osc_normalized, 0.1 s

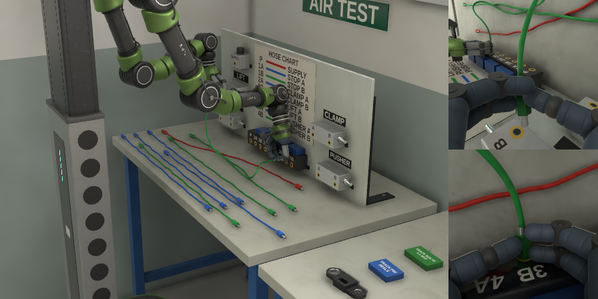R 563 -122 889, -1 24 -97, -2 97 24, 4, tips 0 -10 127, 12 10 131, -12 12 131. L 521 220 1039, 1 -74 -67, 3 67 -74, 0, tips 0 8 129, 12 1 126, -12 -12 132. Base. Camera -657 -2025 1776, 44 83 -35, 88 -47 -1

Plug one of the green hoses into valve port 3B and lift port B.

[-0.009, 0.002, 0.001, 0.000, 0.000, 0.000, 1.00, 0.000, 0.000, 0.000, 0.000, 0.000, 0.000, 0.000, 0.000, 0.000, 0.000, 0.000, 0.000, 0.000, 0.000, 0.000, 1.00, 0.000, 0.000, 0.000, 0.000, 0.000, 0.000, 0.000, 0.000, 0.000, 0.000, 0.000, 0.000]
